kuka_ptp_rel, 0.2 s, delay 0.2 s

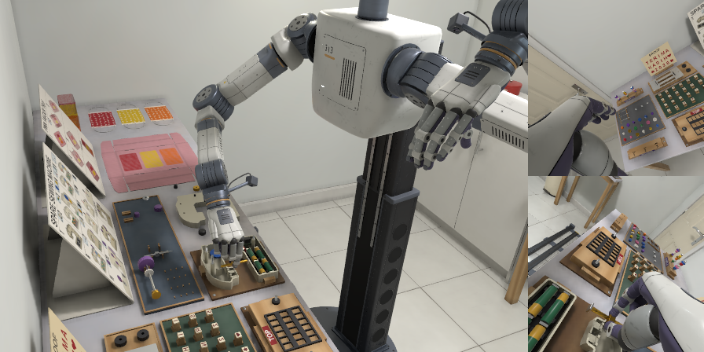R joints 47 25 -81 90 69 -39 -25, 456 55 76, 2 11 -99, 16 98 11, 0, tips 15 36 124, 16 56 125, 6 45 63, -10 42 56, -22 41 51. L joints -49 74 100 122 96 -102 17, 320 473 535, 0 0 -100, -100 0 0, 96, tips 15 12 123, 21 -106 124, 4 -106 125, -13 -107 122, -28 -104 102. Torso joints 836. Base. Camera 939 921 859, -48 -74 -48, -85 53 4

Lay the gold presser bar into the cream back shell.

R: PTP_REL {A1 0.01, A2 -0.02, A3 0.00, A4 -0.05, A5 0.06, A6 0.00, A7 -0.05}
